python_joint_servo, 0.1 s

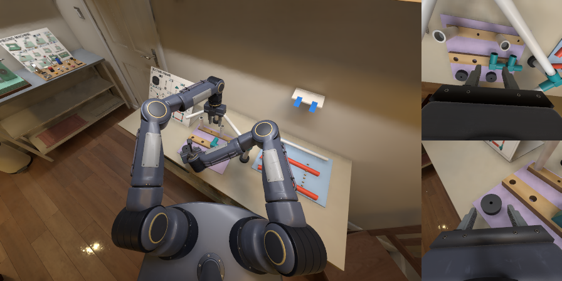R joints -8 87 41 100 -148 58 104, 472 193 55, 64 41 -65, 54 -84 0, 71. L joints 0 70 43 49 -53 89 18, 603 47 177, -13 -4 -99, -31 -95 8, 47. Torso joints 570. Base. Camera 47 9 774, 58 7 -81, 11 -99 0
right.servo_j([-0.139, 1.519, 0.717, 1.738, -2.578, 1.014, 1.809])
right.gripper.move(0.071)
left.servo_j([-0.008, 1.225, 0.753, 0.850, -0.926, 1.555, 0.310])
left.gripper.move(0.047)
torso.move(0.570)
base.move(0.000, 0.000, 0.000)

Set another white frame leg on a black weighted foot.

right.servo_j([-0.139, 1.518, 0.717, 1.738, -2.577, 1.014, 1.809])
left.servo_j([-0.036, 1.245, 0.761, 0.825, -0.971, 1.552, 0.170])
left.gripper.move(0.050)
